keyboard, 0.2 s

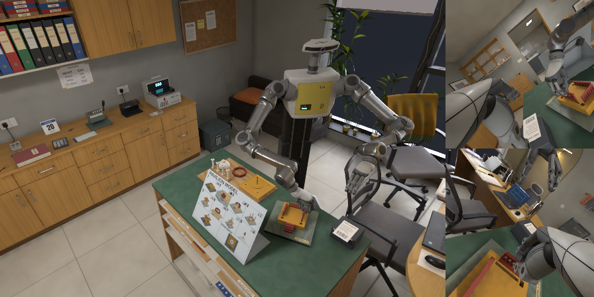R 378 1084 1003, 4 100 -6, 92 -6 -38, 2, tips 18 46 131, 25 65 134, 6 63 133, -11 43 71. L 603 951 1012, -29 91 -30, 62 42 66, 104, tips 9 10 133, 25 -112 135, 6 -113 135, -11 -113 131. Base. Camera 1183, -3 56 83, 100 5 0

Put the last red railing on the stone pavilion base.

R> f1 x2
